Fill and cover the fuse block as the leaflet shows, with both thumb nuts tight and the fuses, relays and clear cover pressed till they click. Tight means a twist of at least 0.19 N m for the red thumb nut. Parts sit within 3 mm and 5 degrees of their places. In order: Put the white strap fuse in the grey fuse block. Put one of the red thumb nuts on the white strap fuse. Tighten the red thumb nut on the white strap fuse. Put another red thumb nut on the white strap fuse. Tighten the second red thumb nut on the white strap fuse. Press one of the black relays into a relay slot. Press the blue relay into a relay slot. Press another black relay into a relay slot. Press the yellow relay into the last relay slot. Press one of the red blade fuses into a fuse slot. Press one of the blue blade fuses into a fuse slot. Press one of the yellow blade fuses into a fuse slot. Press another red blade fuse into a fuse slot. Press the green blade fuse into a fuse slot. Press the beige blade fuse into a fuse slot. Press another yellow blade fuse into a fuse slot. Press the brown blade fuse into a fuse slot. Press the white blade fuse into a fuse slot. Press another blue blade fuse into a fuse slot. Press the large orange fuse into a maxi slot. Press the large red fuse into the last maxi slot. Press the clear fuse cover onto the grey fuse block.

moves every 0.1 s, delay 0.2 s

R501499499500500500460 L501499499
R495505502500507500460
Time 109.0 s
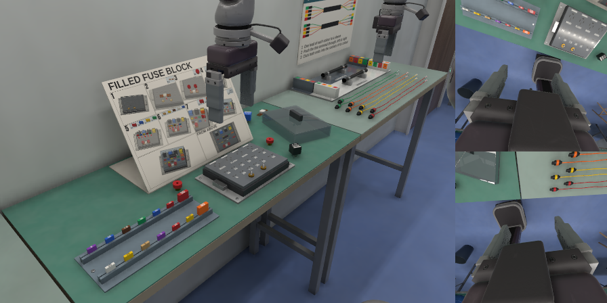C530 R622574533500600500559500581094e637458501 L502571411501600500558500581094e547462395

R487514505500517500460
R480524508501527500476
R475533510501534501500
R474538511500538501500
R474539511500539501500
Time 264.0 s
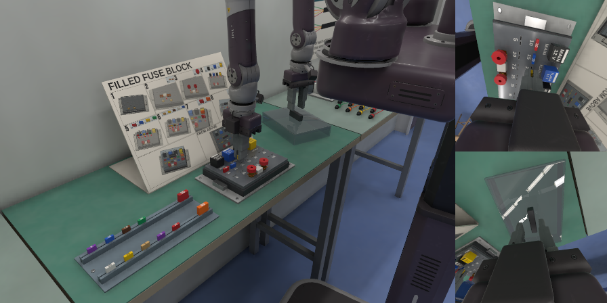C530 R558618534500600499589500545032e558491533 L509624459500600499427500569004e509497459

L500507499
L500506499
L500506499
hold
hold
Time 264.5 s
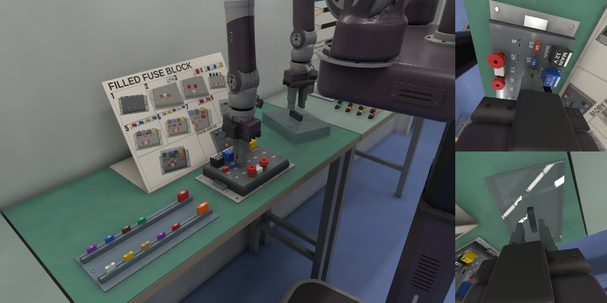C530 R558618534500600499589500545032e557491533 L509628459500600500427500568004e509501459

L500503499
L500504499
hold
hold
hold
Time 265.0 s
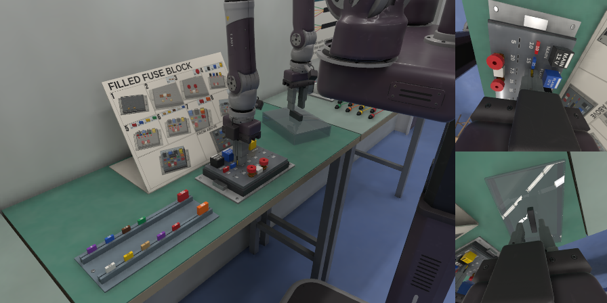C530 R558618534500600499589500545032e557491533 L509629459500600500427500569004e509501459

L500499499
L500499499500500500510
L500499499500500500508
hold
hold
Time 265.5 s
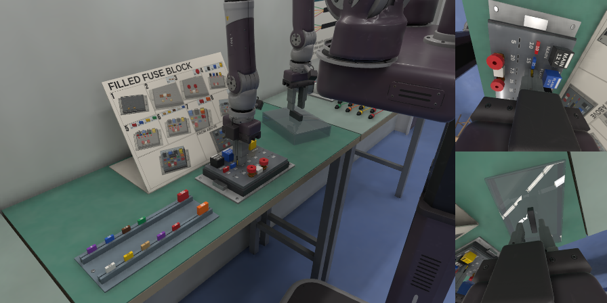C530 R558618534500600499589500545032e557491533 L509629459500600500427500568004e509501459

L501497499
L501488499
L499481497
L492484484
L484491470500500499504
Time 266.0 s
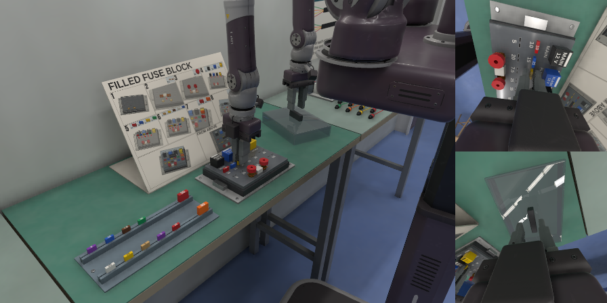C530 R558618534500600499589500545032e557491533 L509626459500600500427500568012e509499459

L477496460
L474499456
L474500454
L474501454499499501500
L474502455
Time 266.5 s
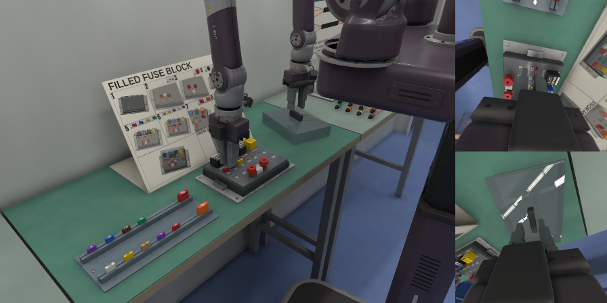C530 R558618534500600499589500545032e558491533 L499622443501600501427500569016e496494445

L474502455
L474503455
L474503455
L474504455
L475506456
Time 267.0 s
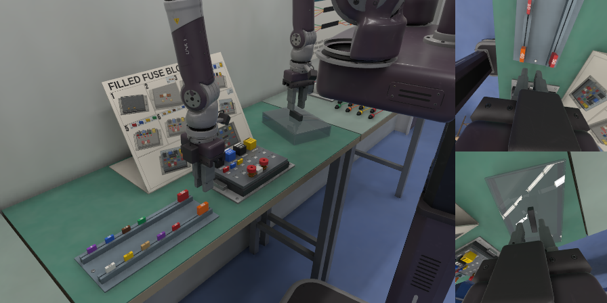C530 R558618534500600499589500545032e558491533 L485623419501600501427500568016e482496419

L480507464
L485507475
L492504487
hold
hold
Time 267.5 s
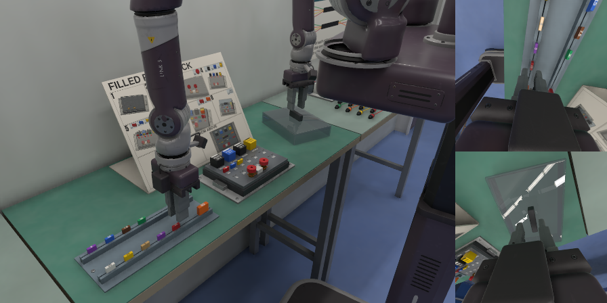C530 R558618533500600499589500545032e558491533 L474626399501600501427500568016e478499398

hold
hold
hold
L500508501
L500516501499499501500
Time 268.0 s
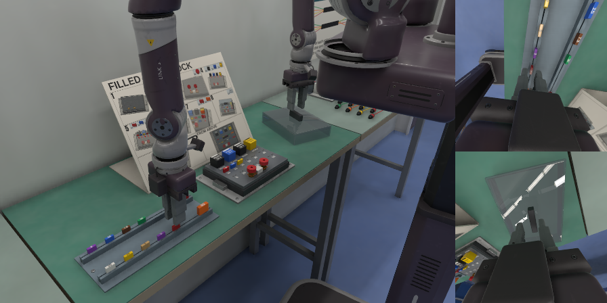C530 R558618534500600499589500545032e557491533 L472627397501600500427500568016e478500397

L500514500
L501509500
L501504500
hold
hold
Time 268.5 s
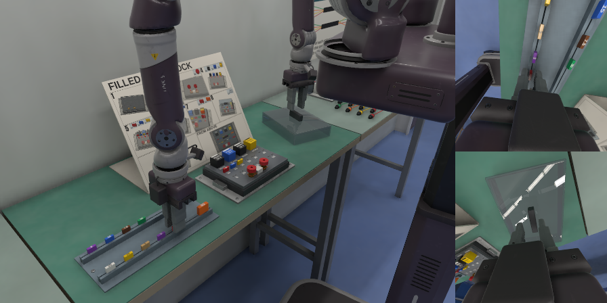C530 R557618534500600499589500545032e557491533 L472633398500600500426500567016e477506398

L501499500500500500484
hold
hold
hold
hold
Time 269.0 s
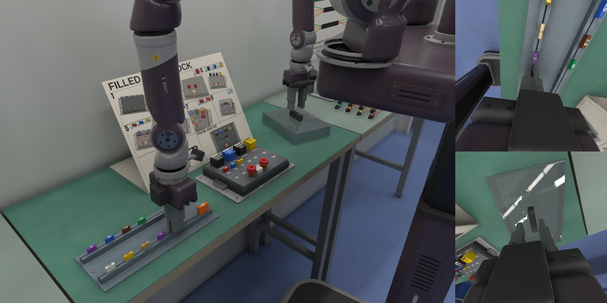C530 R558618534500600499589500545032e557491533 L472633398500600499426501567004e477506398

hold
L500488500
L502479502501500500500
L511480515
Re500500499 L519485529e502486527
L525489540501501500500
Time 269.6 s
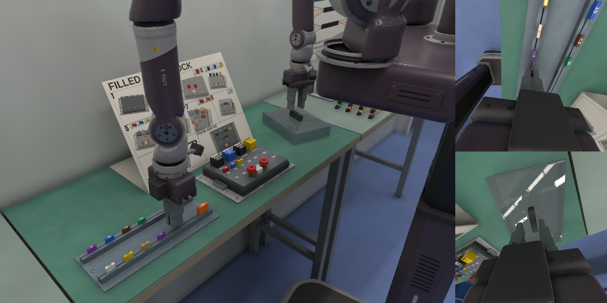C530 R557618534501600499589500545032e557491533 L472629398500600500426500567004e478502398

L528492544
L530493546
L531493546
L530494546
L530495546
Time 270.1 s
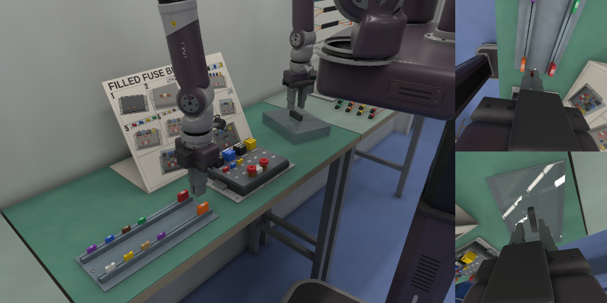C530 R557618534501600499589500545032e558491533 L485623419499600500427500568004e483496420

L530495546501501499500
L530495546
L530496545
L529498545
L526501541
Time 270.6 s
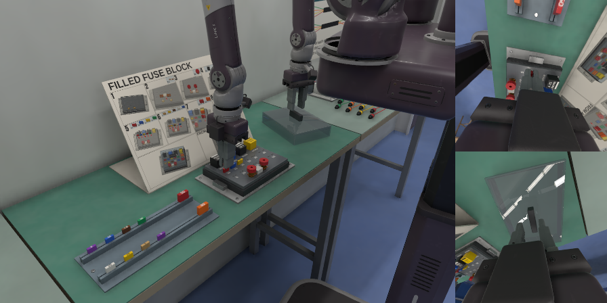C530 R558618534500600499589500545032e558491533 L501620445499600499427500568004e499493447

L522504534
L513509520
L504512506
L500508500
L500503498
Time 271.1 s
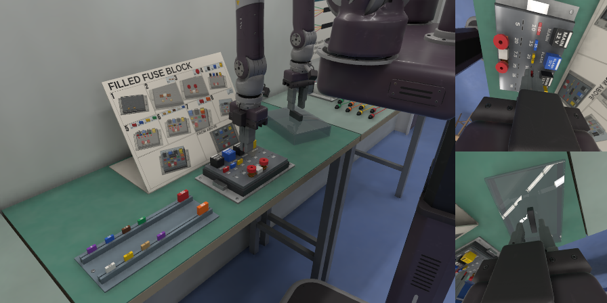C530 R558618534500600499589500545032e558491533 L513622464500600499427500568004e515495461

hold
hold
hold
L500504499
L500510499
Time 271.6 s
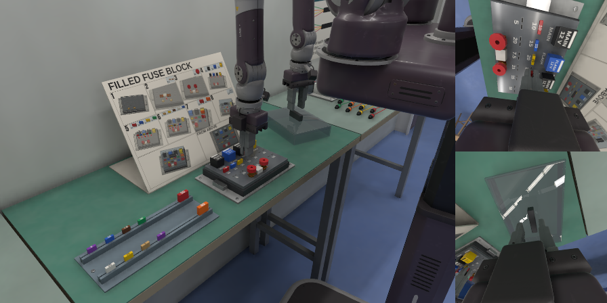C530 R558618534500600499589500545032e558491533 L513624464500600500427500569004e515497462

L501510498
L501507499
L500506499
hold
hold
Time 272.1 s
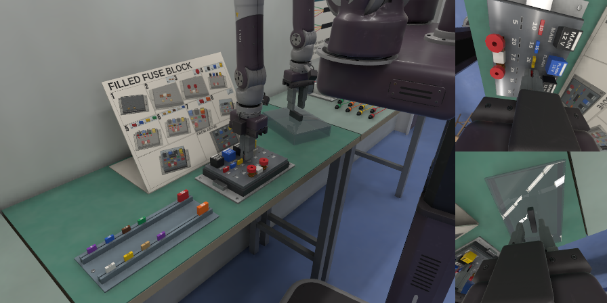C530 R558618534500600499589500545032e558491533 L513628464500600500427500568004e514500462

L501505499
L501505499
hold
hold
L501499499
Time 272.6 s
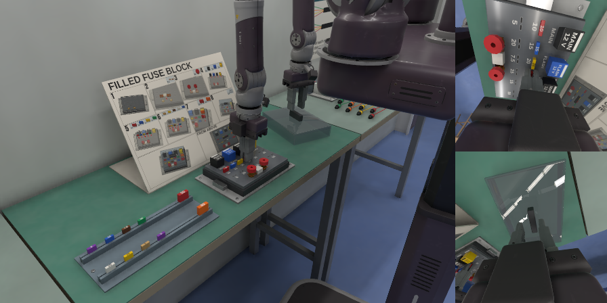C530 R558618534500600499589500545032e558491533 L513629464500600500427500568004e514502462

L501499499500500500510
L501499499500500500508
L501498499
L500489499
L498480497
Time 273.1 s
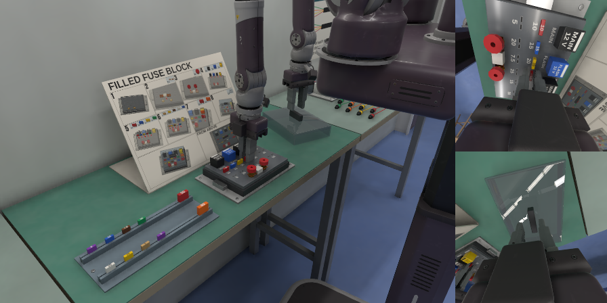C530 R558618534500600499589500545032e558491533 L513629464500600500427500569012e515502463

L488483486
L476491474500500499504
L467496465
L463498462
L462500460500500501500
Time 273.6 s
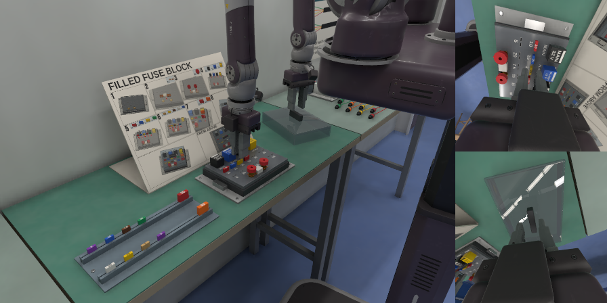C530 R558618534500600499589500545032e558491533 L506622457501600500427500569016e509495457

L463500461
L463500461
L462501461
L463502461
L463502463
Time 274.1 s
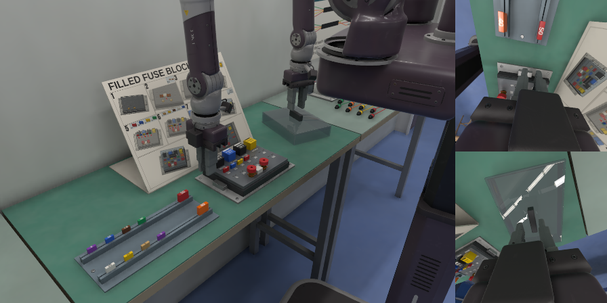C530 R558618534500600499589500545032e558491533 L485622435501600501427500568016e490495435

L471502471
L478501480
L480500484
L482500484
L480501481500499500500
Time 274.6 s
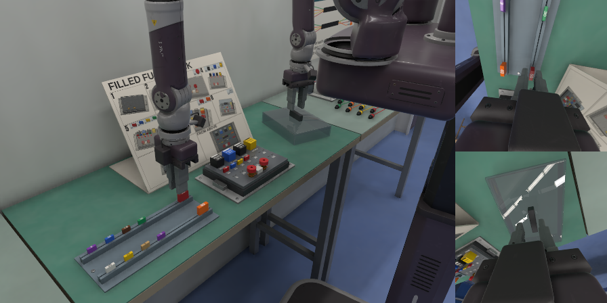C530 R557618534500600499589500545032e558491533 L471624420500600500427500569016e479497418

L472502473
L468504467
L473506471
L482506480
L492503490
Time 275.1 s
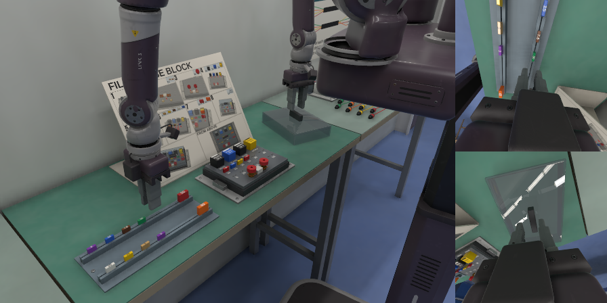C530 R558618534500600499589500545032e558491533 L458625408501600501426500568016e475500406

hold
L501499500
hold
L501502500
L501509500
